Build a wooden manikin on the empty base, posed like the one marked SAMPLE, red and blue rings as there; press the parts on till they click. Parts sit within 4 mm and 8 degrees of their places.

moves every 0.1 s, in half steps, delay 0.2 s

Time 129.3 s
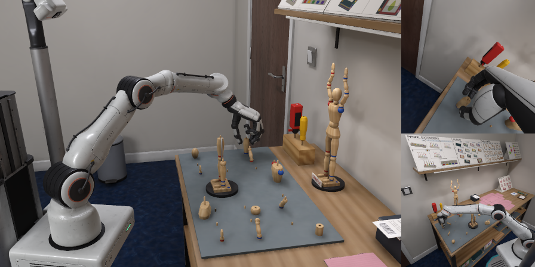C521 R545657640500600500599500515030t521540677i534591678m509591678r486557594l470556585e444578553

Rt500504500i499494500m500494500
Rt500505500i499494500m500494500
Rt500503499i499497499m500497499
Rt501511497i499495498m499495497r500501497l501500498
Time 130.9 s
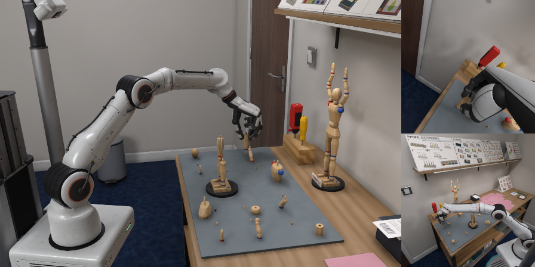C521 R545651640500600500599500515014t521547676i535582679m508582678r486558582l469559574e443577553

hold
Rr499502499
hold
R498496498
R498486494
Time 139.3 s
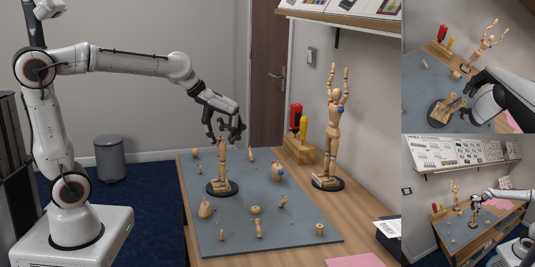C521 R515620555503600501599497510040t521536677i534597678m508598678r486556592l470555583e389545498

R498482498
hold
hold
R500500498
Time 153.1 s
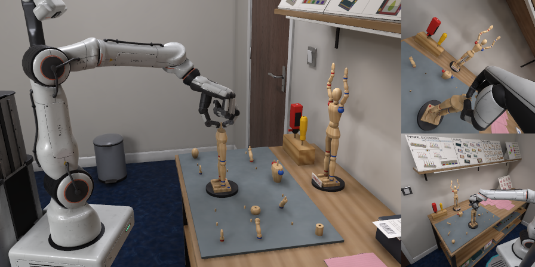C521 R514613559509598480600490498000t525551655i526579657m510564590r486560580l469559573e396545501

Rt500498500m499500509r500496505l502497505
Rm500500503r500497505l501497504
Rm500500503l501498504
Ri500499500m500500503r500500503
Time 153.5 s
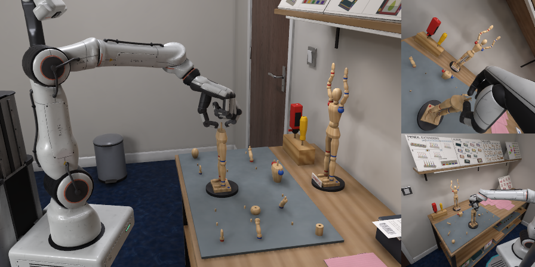C521 R514613559509598480600490498008t525546655i525588656m509562600r486556588l470555580e396545501

Rr500501502l501501502
Rm500500503r500501502
R500494498m500500503r500501502l500501502
R500488498
R498474498
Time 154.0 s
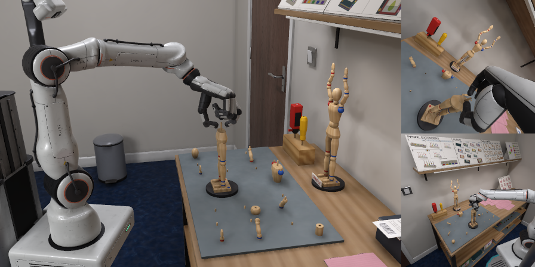C521 R514613559509598480600490498008t525546655i525588656m509562603r486556592l470555583e396545501

R498462496
R498450496
R500446498
R500454498
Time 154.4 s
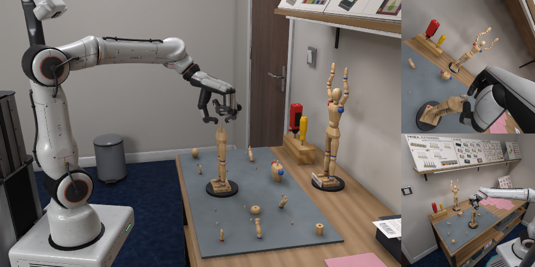C521 R514608559509598480599490498008t525546655i525588656m509562605r486557593l470555585e396545501

R498470498
R498484498
hold
hold
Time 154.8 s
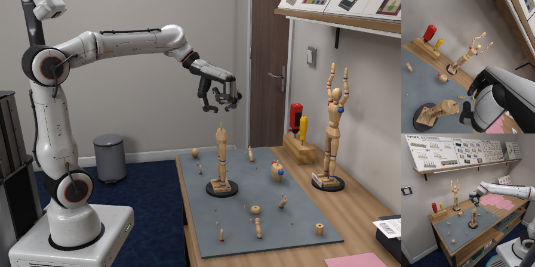C521 R514599559509598480599490498008t525546655i525588656m509562605r486557593l470555585e396545501

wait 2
Rt500496506i499505507m499500506
Rt499480517i497525519m498507531
Rt500457522i503545521m497539561
Rt499453513i507544510m500571559
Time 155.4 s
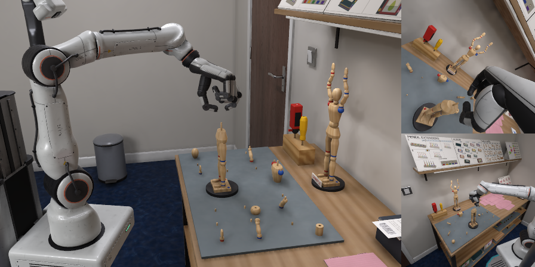C521 R514598559509598480600490498010t525544656i525590659m509562607r486557593l470555585e396545501

Rt498464502i505528500m502569534
Ri506510499m502545508
Rt498492498i504506499m501521500
Ri503503499
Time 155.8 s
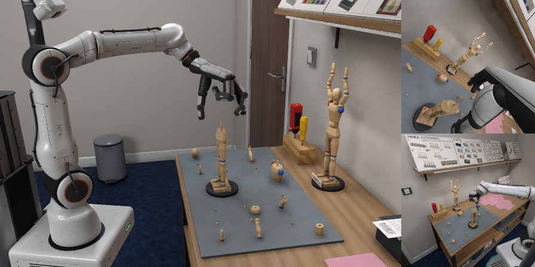C521 R514598559509598480600490498122t523492677i529643678m508629678r486557593l470555585e396545501

hold
Rt500503501i501497500m500496500
R500496498502498502500t500509501i501492500m500490500
R500494498t500511501i500491499m500487500
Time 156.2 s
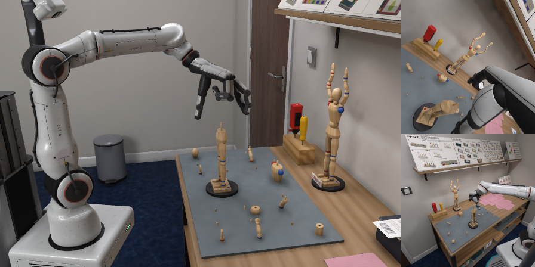C521 R514598559509598480600490498136t521484675i533646678m509649678r486557593l470555585e396545501

R500490498504498502500t500512500i500494498m500488500
R498488498504496502500t500511500i500492499m500488500
R498490498506492504500t500512500i500488500m500488500
R498494498506492506500t500512500i500487500m500488500
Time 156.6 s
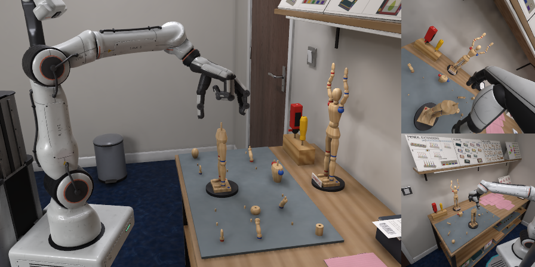C521 R515597559508598481600492499116t521497677i533635678m509635678r486557593l470555585e396545501

R498496500506492506500t500511500i500487500m500488500
R498500500506492506500t500511500i500487500m500488500
R498504500506492506500t500510500i500488500m500488500
R498506500506492504500t500510500i500489500m500488500
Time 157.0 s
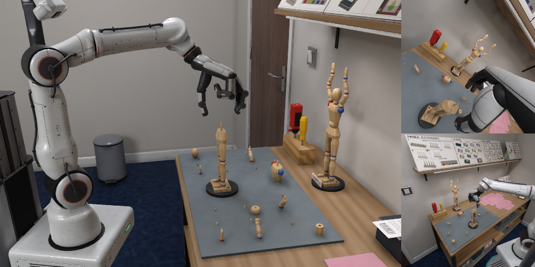C521 R514596559505599486600496505085t521513677i533619678m508619678r486557593l470555585e395545501

R500508498506494504500t500509500i500496500m500495500
R500510496506494504500t500502500i500501500m501500500
R500512498t500502500i500498500m500498500l500500499
R498508498l501500500
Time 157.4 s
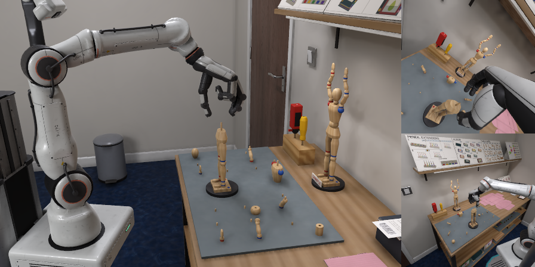C521 R514598560502599490599500510058t521525677i533605678m508605678r486557593l470555585e395545501

R498506498t500503500i500499500m500499500
R498504496t500509499i500497500m500497499r500501498l500501498
R500504498t500502500i500499500m500499500r499500500l499500500
Rt500506499i500496500m500496500r500500499l500500499
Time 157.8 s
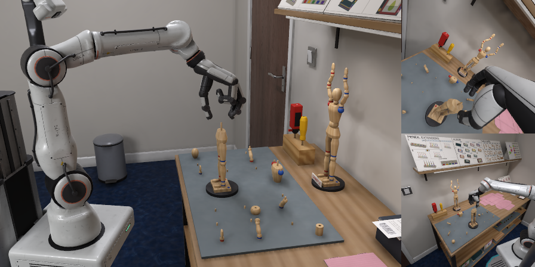C521 R514600560501600491599500512055t521527677i533604678m509603678r486557593l470555584e394545500

R498500498t500498500i500501500m500501500r500500502l501500501
Rm500502500l501500501
Rr500500501
hold
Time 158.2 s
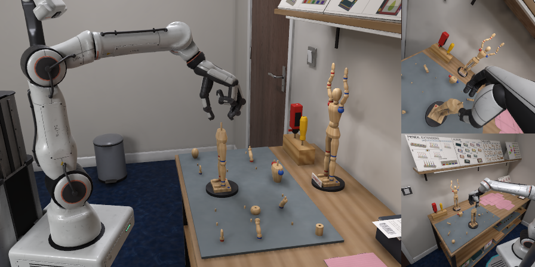C521 R514601560501600491599500512046t522533676i533601678m509601677r486557593l470556584e394545500

R500500498
R500506498
R498514498
R498522498
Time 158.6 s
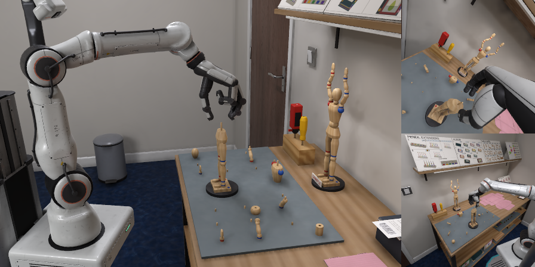C521 R514601560501600491599500512051t521531676i533603678m509603677r486557594l470556585e394545500

R498528498
R500534498
R500540498
R498540498
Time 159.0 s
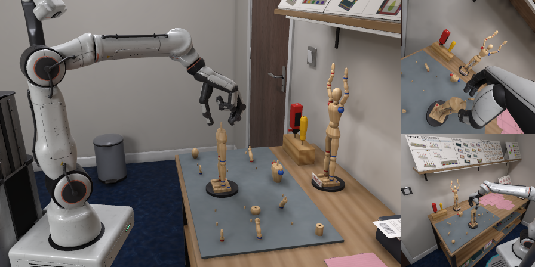C521 R514607560500600491599501512051t521531676i533603678m509603677r486557594l470556585e394545500

R498534498
R498526498
R498520496
R500512498
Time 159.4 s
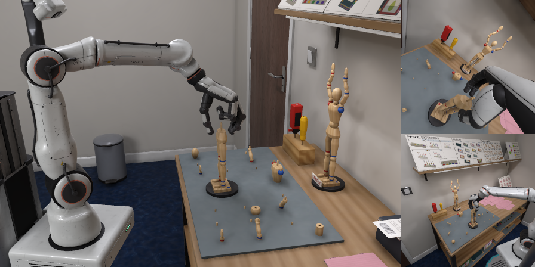C521 R514615560500600491599501512051t521530676i533603678m509603677r486557594l470556585e394545500

R500506498
hold
hold
Rt500503500i500498500m500497500
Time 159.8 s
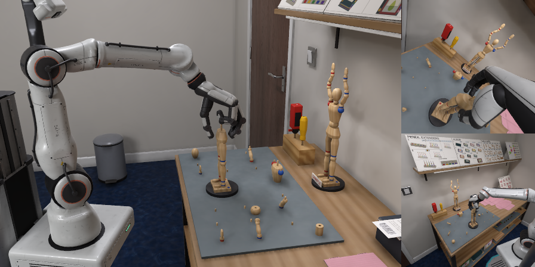C521 R514618560501600491599500512051t521530676i533603678m509603677r486557594l470556585e394545500

Rt500504500i500496500m500496500
Rt500504500i500496500m500496500
Rt500504500i500496500m500496500
Ri500496500m500496500
Rt500503500i500496500m500496500
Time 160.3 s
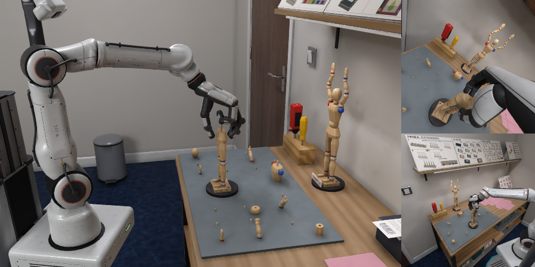C521 R514618560501600491599500512044t521534676i533599678m509599677r486557594l470556585e394545500

Rt500503500i500496500m500496500
Rt500503500i500496500m500496500
Rt500503500i500496500m500496500
Rt500504500i500499500m500501500
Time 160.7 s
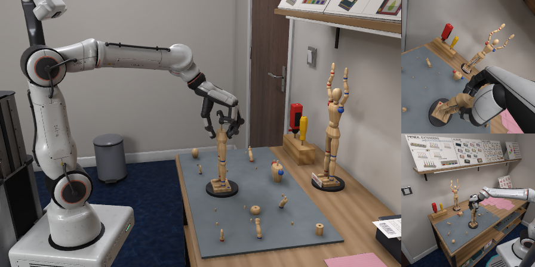C521 R514618560501600491599500512035t522538676i533594678m509594677r486557594l470556585e394545500

Rt500503499m500499499l500500499
Rt500508498i499496499m500496499r500500496l500500497
Rt501513497i499493498m500493498l501500496
Rr500500496l501501496
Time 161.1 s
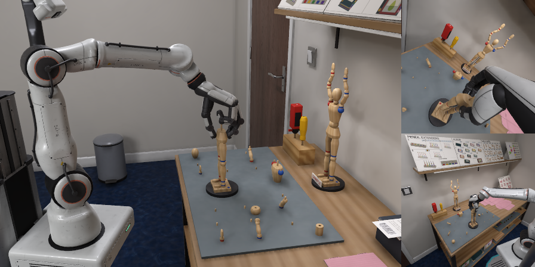C521 R514618560501600491599500512032t522540676i534593678m509593677r486557593l470556584e394545500

Rt501514497i499493498m500493498r500500496l501501496
Rr500500496l501501497
Rr500501496l500501497
Ri499492498r500501496l500501497
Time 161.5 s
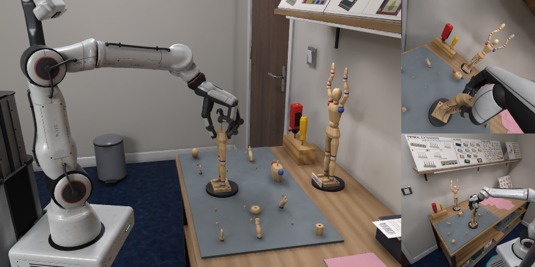C521 R514618560501600491599500512029t522541676i533592678m509592678r486557587l470557579e394545500

hold
Rt501518495i499490498m499490497r499501497l500501497
Rt503531490i498484496m499484494r499502498
Rt504537486i498481494m499482492r499502498
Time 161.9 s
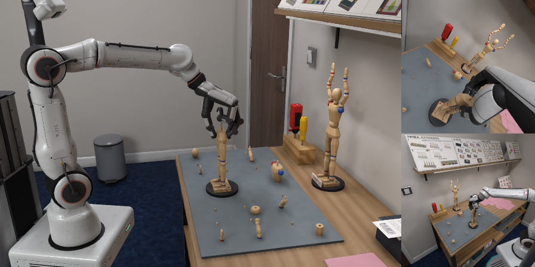C521 R514618560501600491599500512029t522541676i533592678m509592678r486558583l470558575e394545500

Rt504539486i497480494m499481492r500502498l500501499
R498502498r500502498
R498506498
R498512496i498480493
R498518496
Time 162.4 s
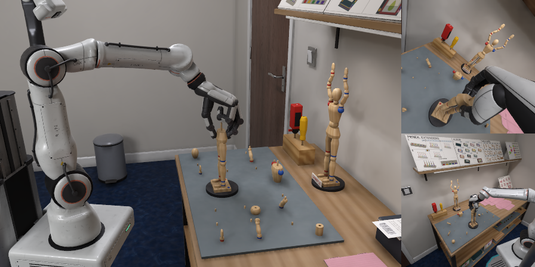C521 R514618560501600492599500512027t521542676i533590678m508591678r486561580l469560573e394545500

R498522496
R498528496
R500532496
R498536496
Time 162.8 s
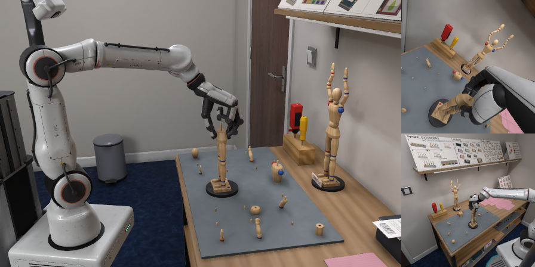C521 R514618560502600492599499512027t521542676i534590678m508590677r486561580l469560573e394545500

R498540496
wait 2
R498528496
R498516496
R498506498
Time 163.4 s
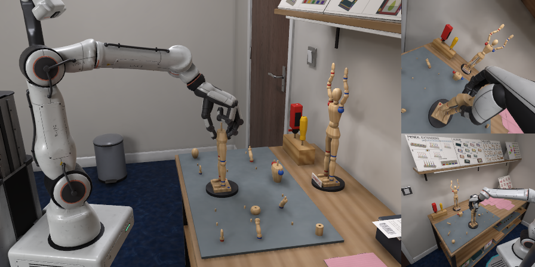C521 R514618560502600492599499512027t521542676i534590678m508590677r486561580l469560573e394545500

R498498498
R498496498
hold
hold
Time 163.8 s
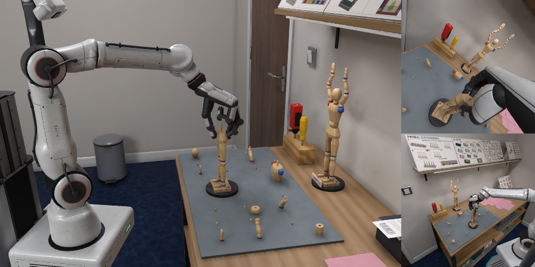C521 R514618560501600492599500512027t521542676i534590678m508591678r486561580l469560573e395545500

Rt502520494i498490497m500490496
R498498498t500499500i500499500m500499500
Ri500501500m500501500
Rt500499500i500501500m500501500
Rt500499500i500502500m500502500
Rt500498500i500502500m500502500
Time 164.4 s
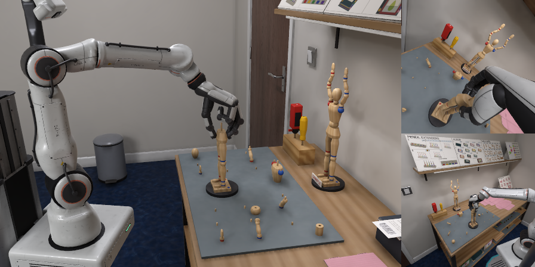C521 R514618560501600491599500512032t522539677i534593678m509593678r486561580l469560573e394545500

Rt500492500i500508500m500509500r500499502l501497503
Rt500491500i500510500m500510500r500497509l500498504
Rm500507500r500499507l501498508
Ri499503500r500499504l500499505
Rr500500503l500500504
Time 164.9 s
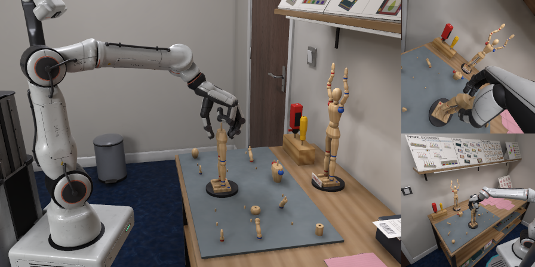C521 R514618560501600491599500512050t521531677i534602678m509603678r486558586l469557576e394545500

Rl500500502
Rr500500503l501500502
Rr500500503l501500502
Rl501500502
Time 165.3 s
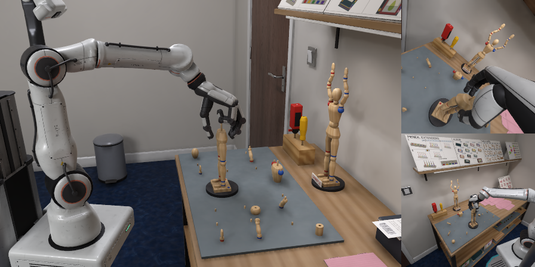C521 R514618560501600491599500512053t521530677i533603678m509603678r486558590l469557582e394545500

Rr500499502l500499502
Rl500499501
Rr500499501
Rl501500500
R500494498
R498482498
R498466498
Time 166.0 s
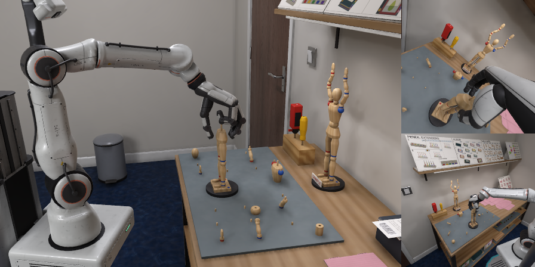C521 R514618560501600491599500512053t521529677i533603678m509603678r486557594l470555585e394545500

R498452498
R500446498t500501500i500498500m500499500
R500452498t500509499i500495499m500495499r500500498l500500499
R502468492500498500500t500502500i500497500m500497500r499500500l500499500
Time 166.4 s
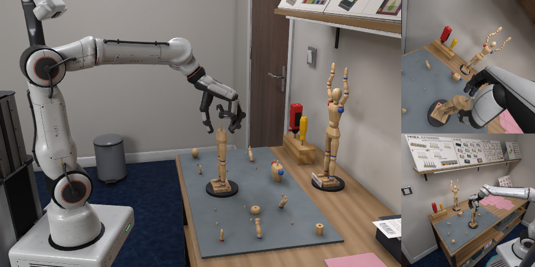C521 R514611560501600492599500512053t521529677i533603678m509603678r486557594l470556585e394545500

R510488480500496500500t500506499i500496499m500496499r499500500l500500499
R518504468502496502500t500498500i500501500m501500500r500500501l500500501
R526520456502494502500i500501500m500501500
R534536442502492500500
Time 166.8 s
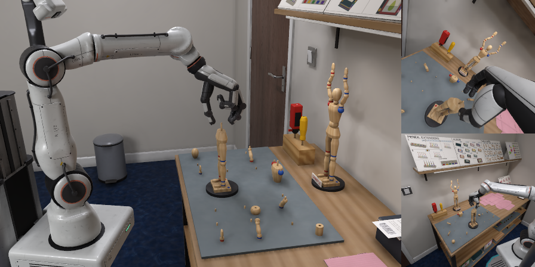C521 R515604558501600491599500513043t521534676i533599678m509599678r485557593l470555584e394545500

R539546432504492500500
R541554426504490500500
R543558428504488498500
R541564430504488498500
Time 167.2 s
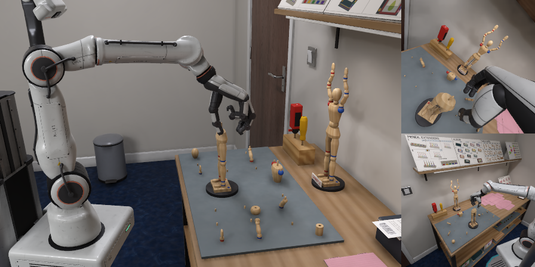C521 R522612547500600493598502519046t521533676i533600678m509600678r486557594l469555585e395545501

R537570432504488498500
R535576438504488500500
R532582444502488500500
R528584454502490498500
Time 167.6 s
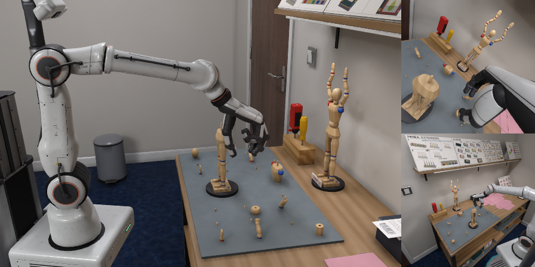C521 R531626532500600497596501529046t521533676i533600678m509600678r486557594l469555585e400545503

R520584464502492498500
R514582472502494498500
R508572482502496498500
R502560490
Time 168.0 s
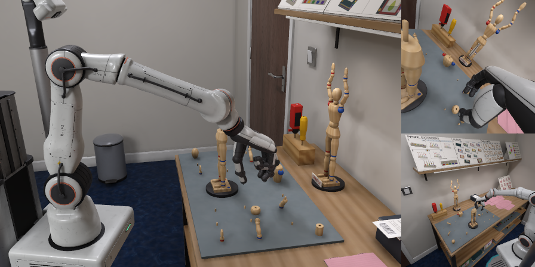C521 R538644522499600499593501537046t521533676i533600678m509600678r486557594l469555585e412546503

R500548496500498500500
R498536498
R498524500500498498500
R498512500
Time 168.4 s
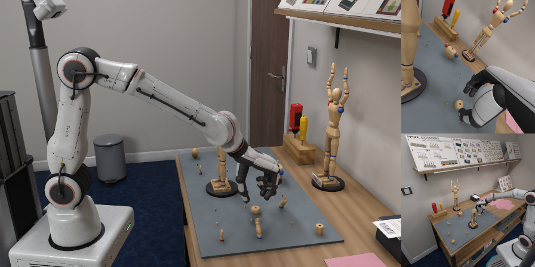C521 R539658519499600500592501539046t521533676i533600678m509600678r486557594l469555585e419547502

R498502500
hold
hold
hold
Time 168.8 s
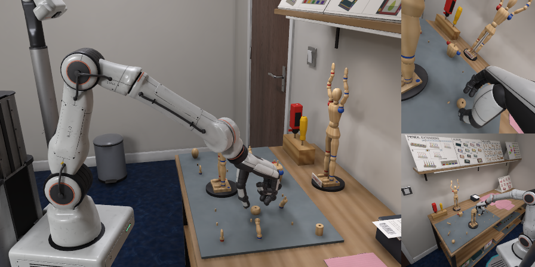C521 R539662519499600500592501540046t521533676i533600678m509600678r486557594l469555585e421548502

R498504500
R498512500
R498520500
R496522498
R496522498
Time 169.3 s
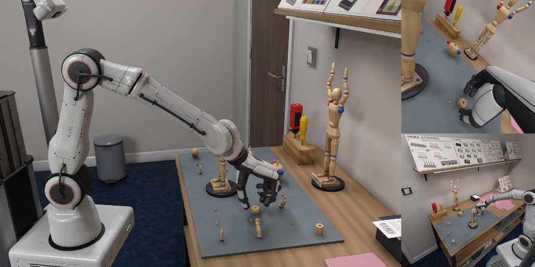C521 R539664520500600500592501540046t521533676i533600678m509600678r486557594l469555585e421548502

R498518498
R500510500
R498504500
R498500500
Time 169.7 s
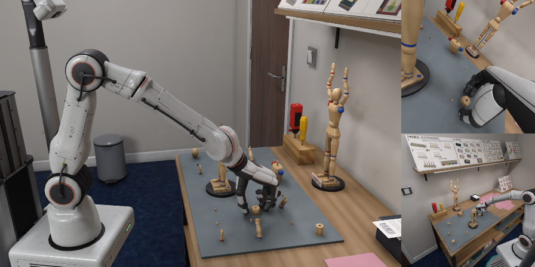C521 R539668519499600500592501540046t521533676i533600678m509600678r486557594l469555585e423549502

hold
hold
Rt500504500i500496500m500496500
hold
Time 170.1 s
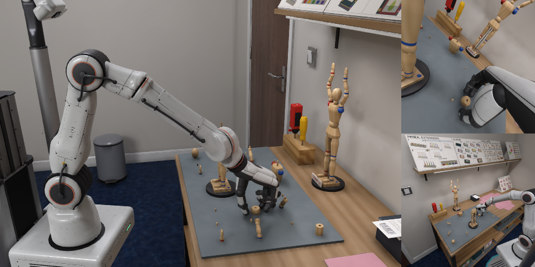C521 R539669520500600500592500540046t521533676i533600678m509600678r486557594l469555585e424549502

Ri500495500m500495500
Rt500503500i500495500m500495500
Ri500495500
Rt500503500i500495500m500495500
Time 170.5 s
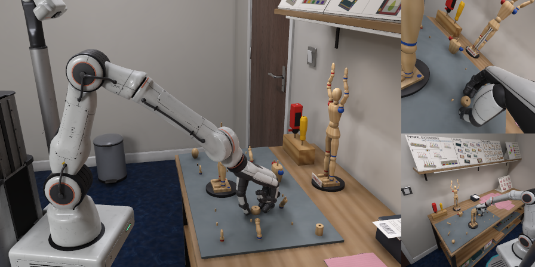C521 R539669520500600500592500540037t522537676i533596678m509595678r486557594l469555585e424549502

Rt500503500i500495500m500495500
Rt500503500i500494499m500495500
Rt500503500i500494499m500495500
Rt499499500i500495500m501500500
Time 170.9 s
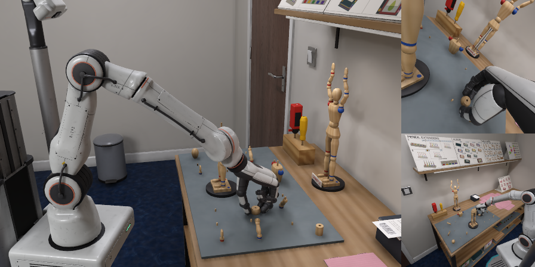C521 R539669520500600500592500540028t522540676i534591678m509589678r486557594l469555585e424549502

Rt500501500i500501500m500499499
Rt500507498i499499499m500497498r500500498l501501497
Rt501512497i499497498m500495498r500500496l501501496
Rt501512497i499495499m500495498r500500496
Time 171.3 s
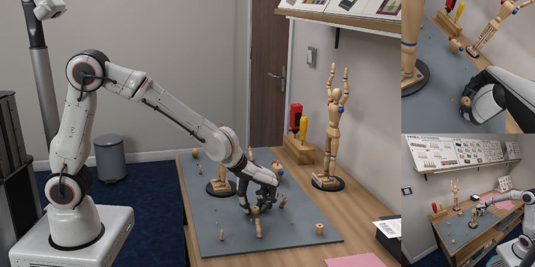C521 R539669520500600500592501540026t522540676i534587678m509587678r486557594l469555585e424549502

R500496500m500494498r500500496l501501496
R500492500r500500496
R498488498r500501496l501501497
R498480498r500501496l500501497
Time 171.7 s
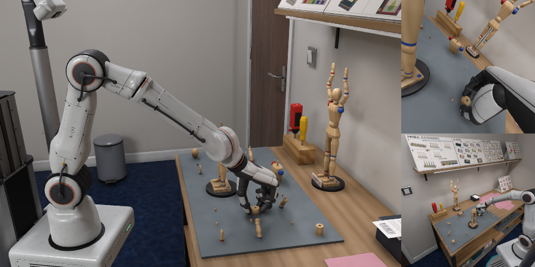C521 R539669520500600500592501540023t522542676i533587678m509587677r486557588l470557579e424549502

R498476500
R498474500r500501496l500501497
R498476498
R498480498r499501497l500501497
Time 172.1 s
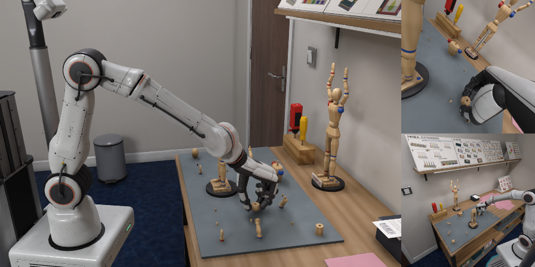C521 R539665520500600500592500540023t522542676i533587678m509587677r486558584l470558576e422548502

R498488500
Rr499502498
hold
hold
